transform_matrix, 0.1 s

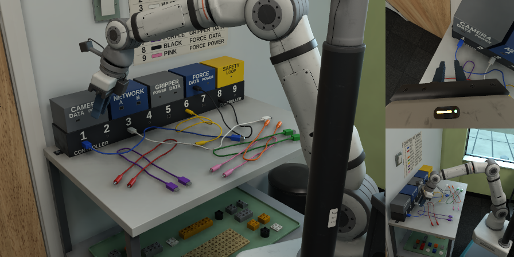R 507 434 162, 24 34 -91, 82 -57 1, 22. Camera -541 491 574, 87 -26 -42, -29 -96 -2
matrix: 0.513 0.824 0.241 0.507 0.750 -0.567 0.342 0.434 0.418 0.005 -0.908 0.162; gripper: 0.022

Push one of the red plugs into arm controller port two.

matrix: 0.382 0.906 0.181 0.489 0.824 -0.423 0.377 0.425 0.418 0.005 -0.908 0.161
